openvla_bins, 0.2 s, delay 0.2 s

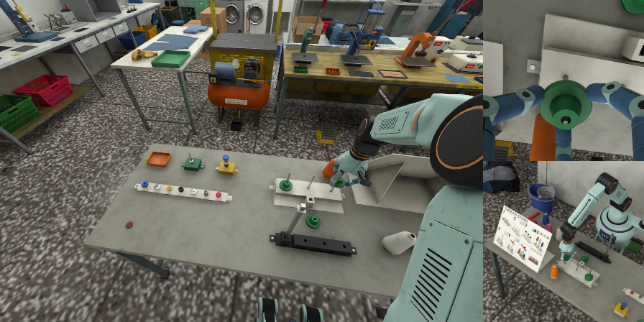R 383 75 695, 0 65 76, -88 -36 30, 48, tips 0 -30 146, 29 17 146, -27 16 147. Base. Camera 1483, 0 -65 -76

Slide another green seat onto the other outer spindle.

128 139 141 128 128 128 60 128 128 128 128 128 128 128 128 128 128 128 128
